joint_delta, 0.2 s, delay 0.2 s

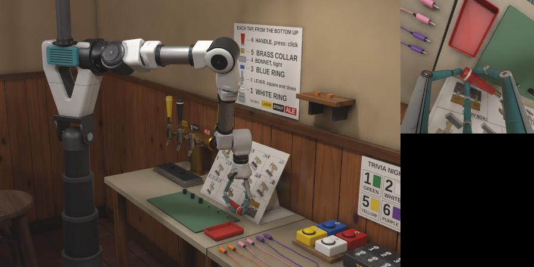R joints -28 100 -41 109 61 -20 -16, 242 -597 60, 6 1 -100, 59 81 4, 31, tips 0 -20 198, 20 11 199, -19 11 199. Torso joints 528. Base. Camera -1595 -1310 882, 87 42 -25, 43 -90 0

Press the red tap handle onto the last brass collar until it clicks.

R588494459640176299705484t500520493i468484487m531484487 B500500500
